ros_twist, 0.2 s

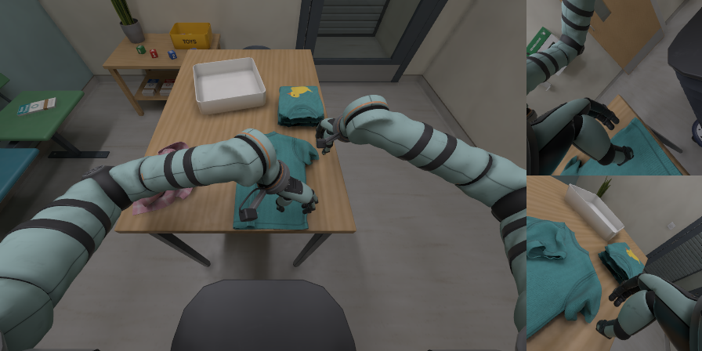R 535 -170 884, 0 0 -100, 99 13 0, 34, tips 13 16 104, 17 63 105, 3 63 105. L 336 -71 892, 0 1 -100, -1 100 1, 40, tips 13 -13 105, 18 -66 105, 4 -65 106. Base. Head 0 48. Camera 157 -1 1317, 54 0 -84, 0 -100 0

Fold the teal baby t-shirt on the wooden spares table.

right_twist: {linear: {x: 0.012, y: 0.011, z: -0.031}, angular: {x: 0.02, y: 0.01, z: -0.19}}
right_gripper: {position: 0.034}
right_thumb: {thumb_x: 0.000, thumb_y: 0.000, thumb_z: 0.000}
right_index: {index_x: 0.000, index_y: 0.000, index_z: 0.000}
right_middle: {middle_x: 0.000, middle_y: 0.000, middle_z: 0.000}
left_twist: {linear: {x: -0.029, y: -0.144, z: -0.060}, angular: {x: 0.00, y: 0.00, z: 0.00}}
left_gripper: {position: 0.040}
left_thumb: {thumb_x: 0.000, thumb_y: 0.000, thumb_z: 0.000}
left_index: {index_x: 0.000, index_y: 0.000, index_z: 0.000}
left_middle: {middle_x: 0.000, middle_y: 0.000, middle_z: 0.000}
cmd_vel: {linear: {x: 0.000, y: 0.000}, angular: {z: 0.00}}
head: {pan: 0.00, tilt: 0.00}
